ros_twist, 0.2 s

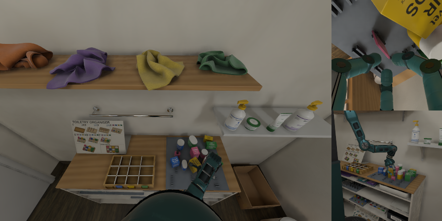R 400 -230 87, 16 -32 -93, 56 -75 35, 19, tips 0 -18 153, 15 9 153, -15 9 152. Base. Head 8 44. Camera 111 11 943, 71 10 -69, 14 -99 0

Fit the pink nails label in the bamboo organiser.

twist: {linear: {x: 0.001, y: -0.001, z: -0.016}, angular: {x: 0.00, y: 0.00, z: 0.00}}
gripper: {position: 0.020}
thumb: {thumb_x: 0.000, thumb_y: 0.000, thumb_z: 0.000}
index: {index_x: 0.000, index_y: 0.000, index_z: 0.000}
middle: {middle_x: 0.000, middle_y: 0.000, middle_z: 0.000}
cmd_vel: {linear: {x: 0.000, y: 0.000}, angular: {z: 0.00}}
head: {pan: 0.00, tilt: 0.00}
